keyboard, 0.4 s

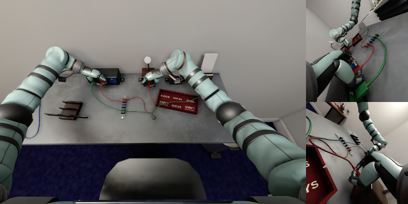R -27 484 380, -29 96 1, -94 -29 -16, 1, tips 18 28 90, 16 45 91, 6 38 53. L -261 483 388, 25 97 -6, -97 25 6, 4, tips 16 -28 91, 16 -50 91, 5 -37 53. Base. Head 0 50. Camera 514, 0 86 51, 100 0 0

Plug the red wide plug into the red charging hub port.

R> x1 L> w6 x4 thumb 1 0 -2 index 0 0 1
